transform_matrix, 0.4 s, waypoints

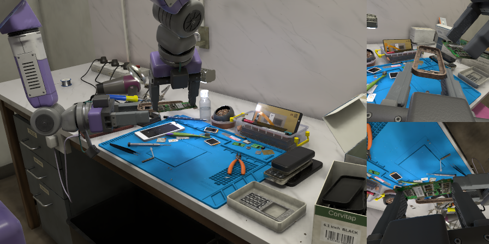R 555 -10 183, 23 41 -88, -87 49 0, 72. L 539 80 136, 77 -64 0, -64 -77 0, 47. Camera 28 -642 463, 61 70 -37, 74 -67 -5
right matrix: -0.429 -0.874 0.229 0.555 -0.772 0.486 0.409 -0.010 -0.468 -0.001 -0.884 0.183; gripper: 0.072
left matrix: -0.002 -0.642 0.767 0.539 0.000 -0.767 -0.642 0.080 1.000 -0.001 0.001 0.136; gripper: 0.047

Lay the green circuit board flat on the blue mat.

right matrix: -0.183 -0.979 0.092 0.547 -0.864 0.204 0.460 -0.082 -0.469 0.005 -0.883 0.139; gripper: 0.070
left matrix: -0.002 -0.640 0.768 0.539 -0.001 -0.768 -0.640 0.080 1.000 -0.002 0.000 0.136; gripper: 0.037
